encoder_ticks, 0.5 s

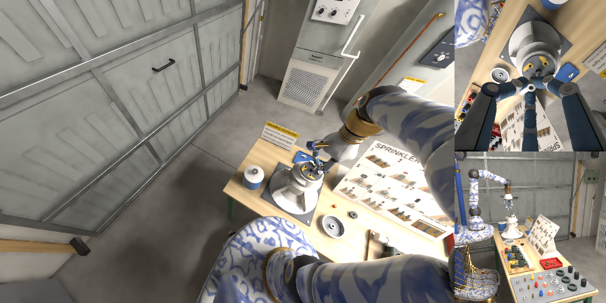R joints -5 -2 5 114 0 68 4, 395 59 1028, 0 0 -100, 99 10 0, 10, tips 0 -12 147, 12 7 146, -12 7 146. Torso joints 470. Base. Camera 0 190 1483, 48 31 -82, 54 -84 0
1994,2028,2108,3344,2047,2818,2096,10,0,-12,147,12,7,146,-12,7,146,470,0,0,2048

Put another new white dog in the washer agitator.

1993,2040,2108,3374,2047,2778,2077,0,0,-8,144,7,3,143,-5,3,143,470,0,0,2048
